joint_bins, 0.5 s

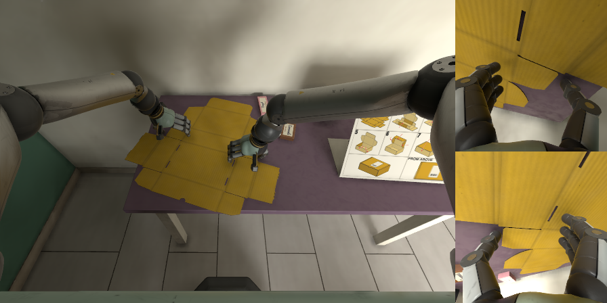R joints 95 23 -122 93 -43 -10 67, 601 -68 29, 29 19 -94, -6 98 18, 102, tips 0 -62 145, 23 58 147, 0 58 147, -23 58 147. L joints 87 29 -114 60 -45 10 35, 732 222 29, 29 -20 -93, 8 98 -19, 101, tips 0 61 145, 23 -58 147, 0 -58 146, -23 -58 147. Torso joints 721. Base. Head 0 52. Camera 131 0 660, 61 0 -79, 0 -100 0

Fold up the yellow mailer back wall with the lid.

129 132 128 134 128 125 129 201 128 128 128 128 128 128 128 128 128 128 128 128 135 155 125 181 131 105 143 201 128 128 127 128 128 128 128 128 128 128 128 128 128 128 128 128 128 128
